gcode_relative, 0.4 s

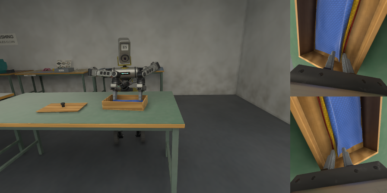R 578 -80 847, 36 -10 -93, 89 -25 37, 22. L 637 134 846, 35 -10 -93, -90 24 -37, 22. Base. Camera 1868 73 1230, -96 8 -28, 9 100 -3

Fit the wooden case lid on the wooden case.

T1 G91 G1 X-10.6 Y2.8 Z29.3 A0.6 B1.4 C0.0 S22.4
T2 G91 G1 X-10.7 Y3.1 Z29.7 A0.6 B0.9 C0.0 S22.4
